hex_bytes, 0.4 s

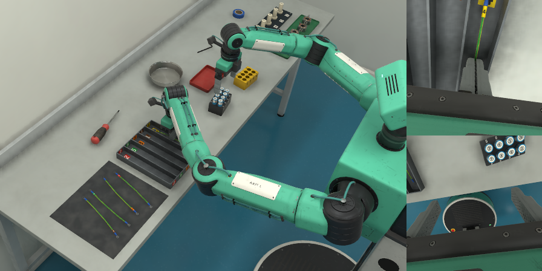R 192 1152 1362, 0 100 0, 54 0 84, 110. L 8 1334 1239, 0 100 0, 53 0 85, 1. Camera 1364, 7 73 68, 100 -9 0

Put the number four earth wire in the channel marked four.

8008008008008008000008027FE8927E9816801DAB
